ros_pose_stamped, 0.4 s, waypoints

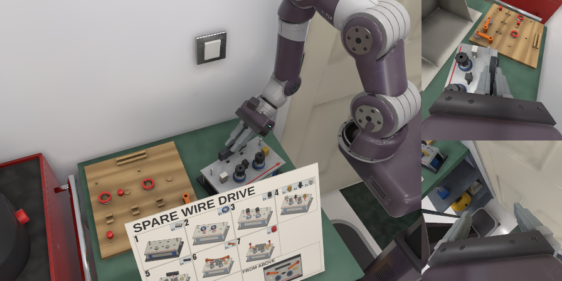R 271 -235 188, 32 59 -74, 82 -56 -9, 94. L 255 430 118, -20 72 -67, 97 26 0, 13. Base. Camera -292 706 884, 59 -23 -77, -36 -93 0
right_pose: {position: {x: 0.2713, y: -0.2349, z: 0.1880}, orientation: {x: -0.833, y: -0.421, z: -0.295, w: 0.204}}
right_gripper: {position: 0.0940}
left_pose: {position: {x: 0.2551, y: 0.4300, z: 0.1183}, orientation: {x: -0.555, y: -0.724, z: -0.247, w: 0.326}}
left_gripper: {position: 0.0134}
base: {forward: 0.0000, left: 0.0000, turn_left: 0.000}

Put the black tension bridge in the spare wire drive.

right_pose: {position: {x: 0.2712, y: -0.2348, z: 0.1881}, orientation: {x: -0.833, y: -0.421, z: -0.296, w: 0.204}}
left_pose: {position: {x: 0.2504, y: 0.4226, z: 0.1187}, orientation: {x: -0.555, y: -0.725, z: -0.246, w: 0.327}}
left_gripper: {position: 0.0000}
base: {forward: -0.0001, left: 0.0000, turn_left: 0.000}
